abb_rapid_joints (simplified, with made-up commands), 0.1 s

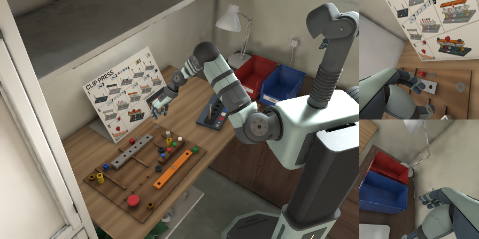R joints 171 67 44 118 79 -12 -45, 428 -349 317, 0 0 -100, 100 0 0, 81, tips 13 -10 103, 18 89 104, 3 90 105, -11 90 102. L joints 131 18 4 95 56 -21 53, 464 438 119, -8 -2 -100, 8 -100 1, 31, tips 13 -19 104, 20 -62 105, 5 -62 105, -8 -34 56. Torso joints 756. Base. Camera -575 667 1091, 69 -21 -69, -30 -95 0
T_ROB_R: MoveAbsJ [171.1,67.4,43.9,117.6,78.9,-11.7,-45.3], v10, fine, tool0;
T_ROB_R: g_MoveTo 80.6;
T_ROB_R: Set_thumb [12.6,-10.4,103.3];
T_ROB_R: Set_index [17.7,89.0,104.3];
T_ROB_R: Set_middle [3.3,89.6,105.3];
T_ROB_R: Set_ring [-10.5,89.9,102.2];
T_ROB_L: MoveAbsJ [131.4,17.8,3.6,95.2,56.5,-21.2,53.2], v10, fine, tool0;
T_ROB_L: g_MoveTo 30.6;
T_ROB_L: Set_thumb [12.9,-18.8,104.0];
T_ROB_L: Set_index [19.7,-61.7,105.1];
T_ROB_L: Set_middle [5.2,-62.3,105.4];
T_ROB_L: Set_ring [-8.4,-33.7,55.6];
Set_torso [755.6];
Set_base [0.0,0.0,0.0];

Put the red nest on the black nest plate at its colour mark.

T_ROB_R: MoveAbsJ [171.1,67.4,43.9,117.5,78.9,-11.7,-45.3], v10, fine, tool0;
T_ROB_L: MoveAbsJ [127.0,21.6,-1.1,86.4,56.6,-25.3,51.3], v400, fine, tool0;
T_ROB_L: g_MoveTo 26.5;
T_ROB_L: Set_thumb [12.9,-17.8,104.0];
T_ROB_L: Set_index [19.7,-62.7,105.1];
T_ROB_L: Set_middle [5.2,-61.3,105.4];
T_ROB_L: Set_ring [-8.4,-34.7,55.6];
Set_base [0.1,0.0,0.0];
